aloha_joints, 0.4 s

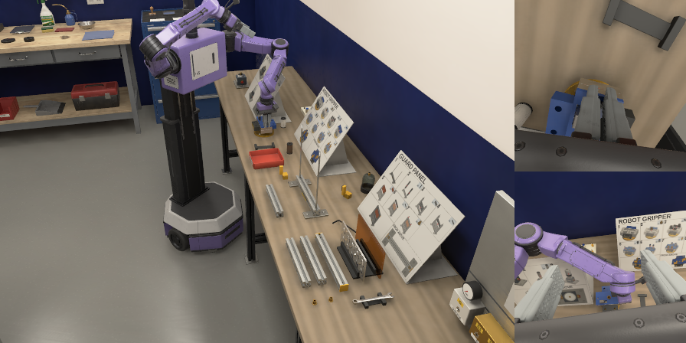R joints 130 39 101 117 86 69 18, 389 48 560, 47 67 -57, 82 -57 0, 94. L joints 84 33 77 102 56 89 11, 462 87 82, 0 0 -100, -55 -84 0, 9. Torso joints 816. Base. Camera 1741 -1558 1138, -53 65 -54, 78 63 -2
[1.473, 0.584, 1.343, 1.783, 0.971, 1.560, 0.184, 0.09, 2.270, 0.686, 1.757, 2.035, 1.506, 1.198, 0.311, 1.00, 0.816, 0.000, 0.000, 0.000]

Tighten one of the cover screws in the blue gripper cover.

[1.575, 0.556, 1.225, 1.810, 1.071, 1.465, -0.832, 0.00, 2.270, 0.685, 1.756, 2.034, 1.506, 1.198, 0.310, 1.00, 0.816, 0.000, 0.000, 0.000]
